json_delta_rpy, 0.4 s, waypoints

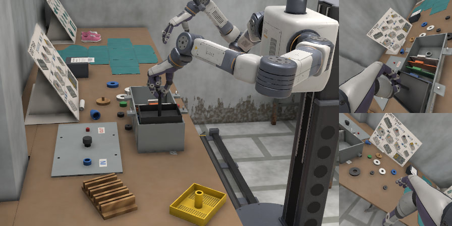R 380 -481 217, 0 0 -100, 100 0 0, 96, tips 15 -12 123, 21 106 124, 4 106 125, -13 107 122, -28 104 102. L 554 114 195, 2 -3 -100, -79 61 -4, 2, tips 15 -39 124, 24 -54 125, 6 -57 125, -10 -43 55, -22 -42 51. Base. Camera 792 1525 752, -17 -90 -40, -98 18 3

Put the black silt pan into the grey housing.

{"right": {"position": {"x": -0.1, "y": 0.0, "z": 0.0}, "thumb": {"thumb_x": -0.1, "thumb_y": 0.1, "thumb_z": 0.0}, "index": {"index_x": 0.0, "index_y": -0.1, "index_z": 0.0}, "ring": {"ring_x": 0.0, "ring_y": -0.1, "ring_z": 0.0}}, "left": {"position": {"x": 0.2, "y": 0.0, "z": -9.6}, "grip": 0.00, "thumb": {"thumb_x": 0.9, "thumb_y": -11.1, "thumb_z": -3.9}, "index": {"index_x": -2.1, "index_y": 5.1, "index_z": -2.6}, "middle": {"middle_x": -0.2, "middle_y": 5.9, "middle_z": -2.9}, "ring": {"ring_x": -0.1, "ring_y": -0.3, "ring_z": -0.2}, "little": {"little_x": 0.6, "little_y": 0.5, "little_z": 0.5}}, "base": {"forward": 0.0, "left": 0.1, "turn_left": 0.0}}
